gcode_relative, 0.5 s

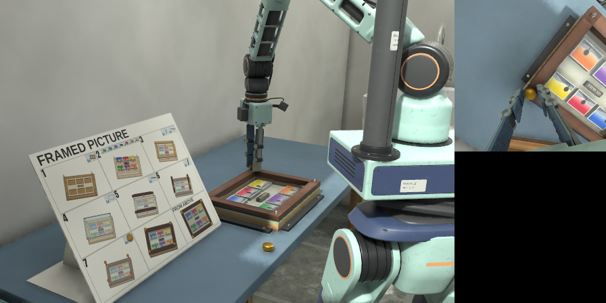R 432 268 63, 0 0 -100, -96 -27 0, 31. Base. Camera -940 536 516, 95 -13 -29, -13 -99 2

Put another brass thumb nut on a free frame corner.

G91 G1 X16.5 Y20.7 Z23.6 A0.0 B0.0 C22.5 S39.5
